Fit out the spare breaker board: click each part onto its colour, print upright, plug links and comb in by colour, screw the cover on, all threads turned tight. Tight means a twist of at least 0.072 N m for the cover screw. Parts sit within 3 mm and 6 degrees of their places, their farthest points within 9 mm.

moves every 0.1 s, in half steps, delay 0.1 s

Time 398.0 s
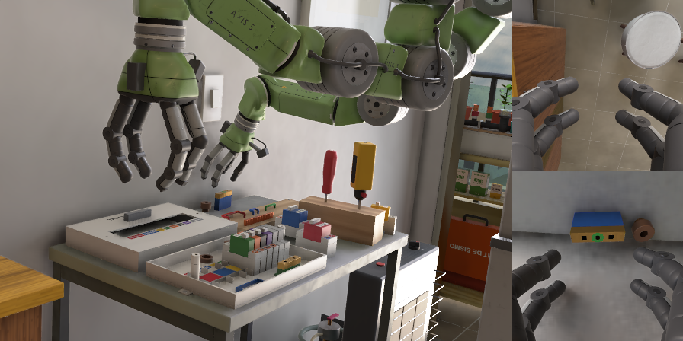C512 R484597683464591521449500414071t518457647i518543647m482543647r482457647e574536632 L471545456500600500586500450039t518528646i518473646m482473646r482528647e528509500

hold
hold
hold
R503512500
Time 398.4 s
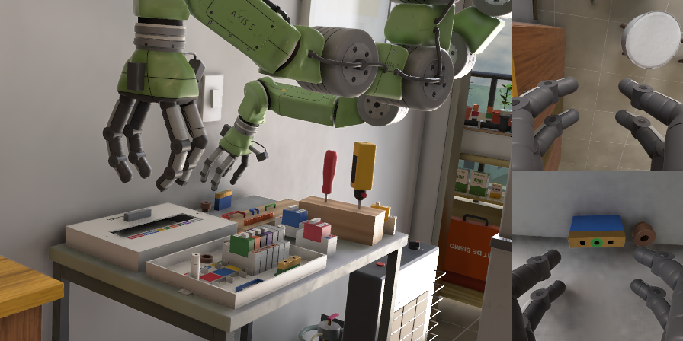C512 R483597683464591521450500414071t518457647i518543647m482543647r482457647e574536632 L471545456500600500586500450039t518528646i518473646m482473646r482528647e528509500

R503526500
R504532499
R504530499
R504518502500500503500
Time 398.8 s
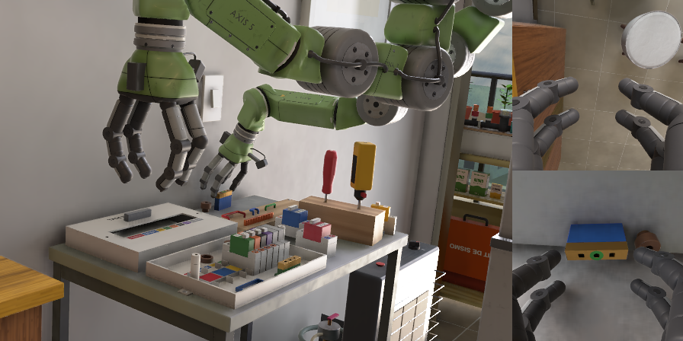C512 R483604683464591521450500414071t518457647i518543647m482543647r482457647e573536633 L471545456500600500586500450039t518528646i518473646m482473646r482528647e528509500

hold
R504498499
hold
Rt500503500i500497500m500497500r500503500
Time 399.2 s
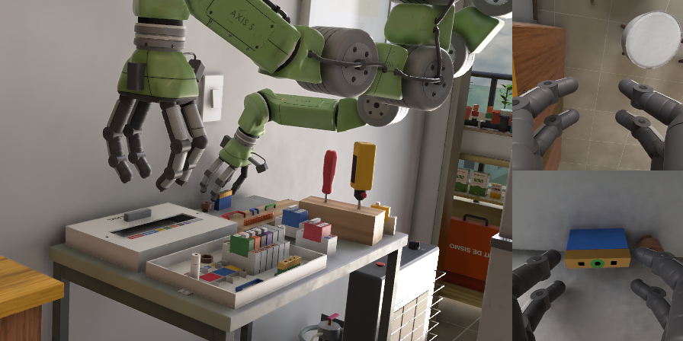C512 R484604683463590521450500414071t518457647i518543647m482543647r482457647e574536633 L471545456500600500586500450039t518528646i518473646m482473646r482528647e528509500

Rt500508500i500492500m500492500r500508500
Rt500512500i500488500m500488500r500512500
Rt500504500i500497500m500497500r500503500
Rt500504499i500493499m500493499r500507499
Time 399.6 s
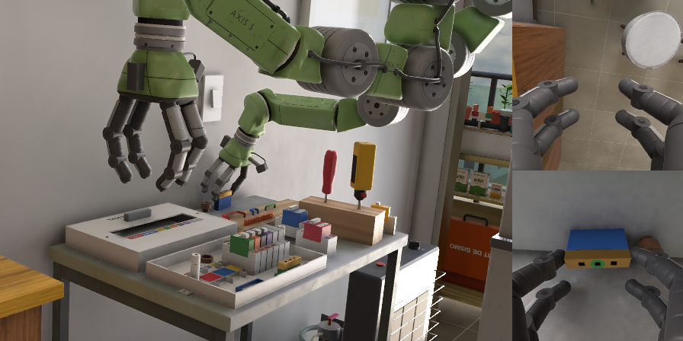C512 R483604683463590521450500414057t518464647i518537647m482534647r482465647e574536633 L471545456500600500586500450039t518528646i518473646m482473646r482528647e528509500

Rt500509498i500485497m500488497r500512497
Rt500515497i500478495m500480495r500520495
Rm500484496r500516496
Rt500518496i500476494m500487497r500513497
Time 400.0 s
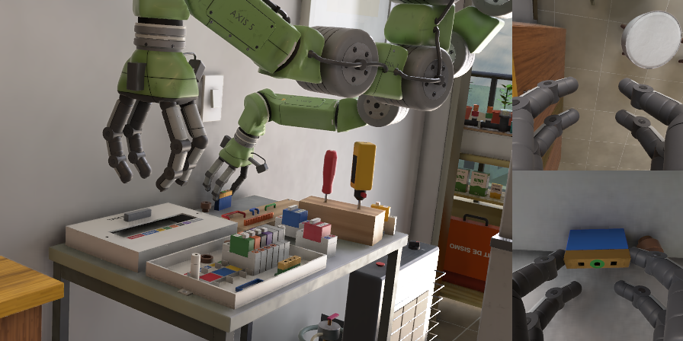C512 R484604683463590521450500414055t518465646i518536646m482519643r482481643e574536632 L471545456500600500586500450039t518528646i518473646m482473646r482528647e528509500

hold
Rm500496500r500504500
Rt500517497i500477495m500500501r500500501
Rt500515497i500479495m500503501r500497501
R503496500t500512498i500482497m500506502r500494502
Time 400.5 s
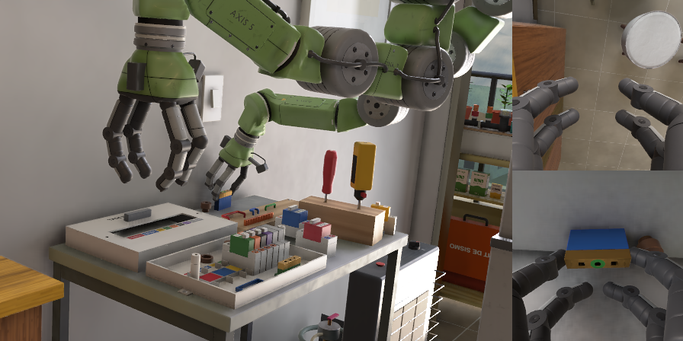C512 R484604683463590521450500414054t518465647i518536646m482513642r482486642e574536632 L471545456500600500586500450039t518528646i518473646m482473646r482528647e528509500

R503482500t500511498i500484498m500507502r500493502
R503464500t500510498i500485498m500507502r500493502
R503448497t500511498i500483497m500503501r500497501
R503438495t500513497i500480496m500498499r500502499
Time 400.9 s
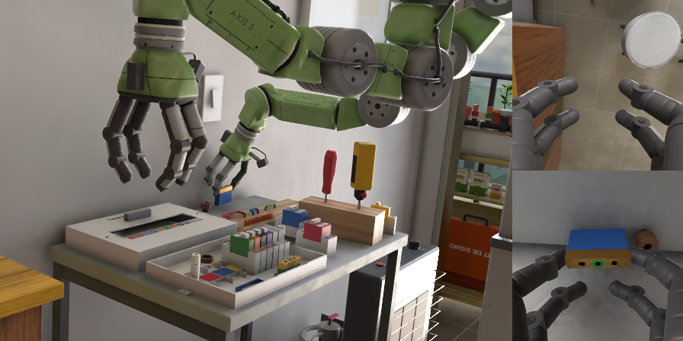C512 R484598683463590521450500414055t518465647i518536647m482520644r482479644e575537632 L471545456500600500586500450039t518528646i518473646m482473646r482528647e528509500

R508434482t500516497i500476495m500493498r500507498
R512434468t500517496i500475494m500492497r500508497
R517444444500502500500i500476494m500495498r500505498
R523458423500504497500t500515497i500478495m500499500r500501500
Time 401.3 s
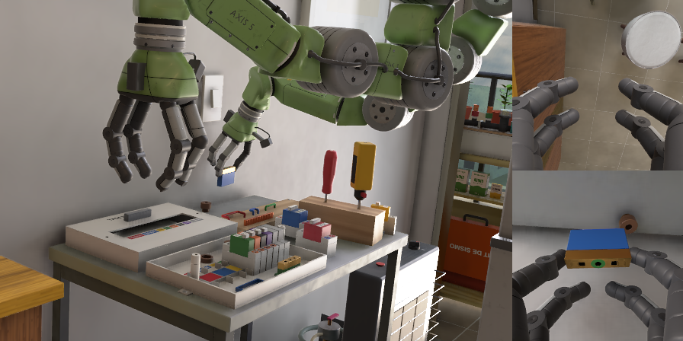C512 R485585676463590522449500414054t518466646i518536647m482513642r482486642e578539628 L471545456500600500586500450039t518528646i518473646m482473646r482528647e528509500

R527474407500504497500t500513498i500481496m500504502r500496502
R529484397500504500500t500511498i500483497m500506502r500494502
R532492394500504500500t500510498i500484497m500507502r500493502
R532494394i500486497m500506501r500494501
